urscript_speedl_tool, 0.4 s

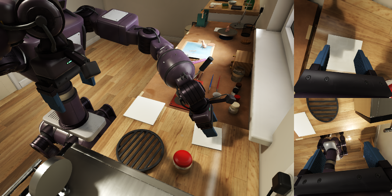R -188 254 324, 0 100 0, -43 0 -90, 94. L 217 528 430, 49 86 -14, -29 1 -96, 61. Camera 585, -3 66 75, 100 5 0

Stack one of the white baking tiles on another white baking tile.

speedl(in_tool([0.051, -0.057, 0.037, 0.00, 0.00, -0.03]), a=5) # right
rq_move(30) # right
speedl(in_tool([-0.033, 0.012, 0.043, -0.01, 0.00, 0.02]), a=5) # left
rq_move(89) # left
